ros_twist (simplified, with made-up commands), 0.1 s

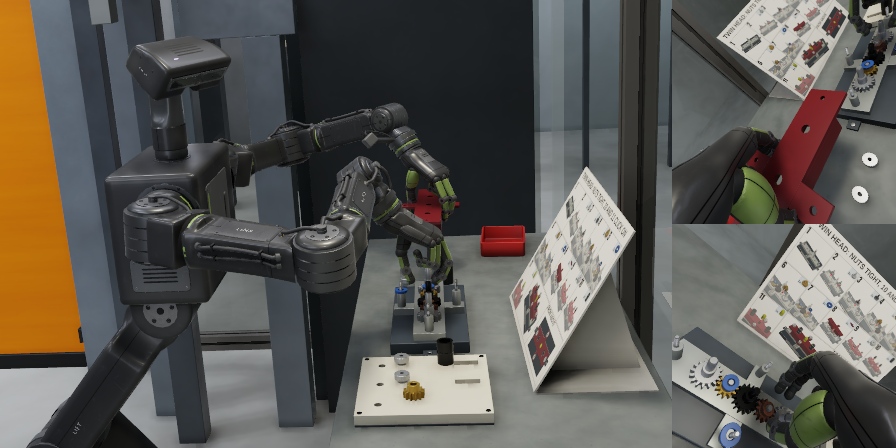R 478 -26 105, 0 0 -100, 100 0 0, 29, tips 15 25 124, 24 69 125, 6 69 125, -10 40 66, -22 39 59. L 487 317 132, -1 0 -100, -84 54 1, 62, tips 15 -10 124, 23 -92 125, 7 -83 125, -10 -43 56, -22 -42 51. Base. Camera 525 -1689 703, -12 95 -28, 99 10 -7

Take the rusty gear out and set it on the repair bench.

right_twist: {linear: {x: 0.016, y: -0.010, z: -0.090}, angular: {x: 0.00, y: 0.00, z: 0.00}}
right_gripper: {position: 0.029}
right_thumb: {thumb_x: 0.000, thumb_y: 0.000, thumb_z: 0.000}
right_index: {index_x: 0.000, index_y: 0.000, index_z: 0.000}
right_middle: {middle_x: 0.000, middle_y: 0.000, middle_z: 0.000}
right_ring: {ring_x: 0.000, ring_y: 0.000, ring_z: 0.000}
right_little: {little_x: 0.000, little_y: 0.000, little_z: 0.000}
left_twist: {linear: {x: 0.000, y: 0.000, z: 0.000}, angular: {x: 0.00, y: 0.00, z: 0.00}}
left_gripper: {position: 0.047}
left_thumb: {thumb_x: 0.000, thumb_y: 0.000, thumb_z: 0.000}
left_index: {index_x: 0.000, index_y: 0.000, index_z: 0.000}
left_middle: {middle_x: 0.000, middle_y: 0.000, middle_z: 0.000}
left_ring: {ring_x: 0.000, ring_y: 0.000, ring_z: 0.000}
left_little: {little_x: 0.000, little_y: 0.000, little_z: 0.000}
cmd_vel: {linear: {x: 0.000, y: 0.000}, angular: {z: 0.00}}
